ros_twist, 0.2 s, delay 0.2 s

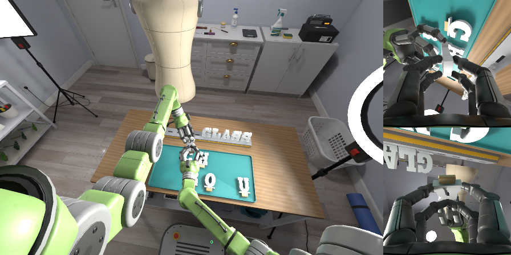R 506 70 130, 99 9 -14, -11 98 -17, 49, tips 18 -32 147, 18 33 147, -18 7 140, -18 -7 140. L 546 81 160, -38 -43 -82, 89 6 -44, 17, tips 18 16 146, 18 -17 146, -18 -18 146, -18 15 147. Base. Camera 108 11 837, 60 8 -79, 14 -99 0

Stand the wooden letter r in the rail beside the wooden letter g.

right_twist: {linear: {x: 0.000, y: 0.000, z: 0.000}, angular: {x: 0.00, y: 0.00, z: 0.00}}
right_gripper: {position: 0.034}
right_thumb: {thumb_x: 0.000, thumb_y: -0.005, thumb_z: 0.003}
right_index: {index_x: 0.000, index_y: 0.013, index_z: 0.008}
right_middle: {middle_x: 0.000, middle_y: 0.008, middle_z: 0.001}
right_ring: {ring_x: 0.000, ring_y: -0.008, ring_z: 0.001}
left_twist: {linear: {x: 0.000, y: 0.000, z: 0.000}, angular: {x: 0.00, y: 0.00, z: 0.00}}
left_gripper: {position: 0.000}
left_thumb: {thumb_x: 0.000, thumb_y: -0.046, thumb_z: -0.026}
left_index: {index_x: 0.000, index_y: 0.070, index_z: -0.041}
left_middle: {middle_x: 0.000, middle_y: 0.073, middle_z: -0.039}
left_ring: {ring_x: 0.000, ring_y: -0.078, ring_z: -0.042}
cmd_vel: {linear: {x: 0.000, y: 0.000}, angular: {z: 0.00}}
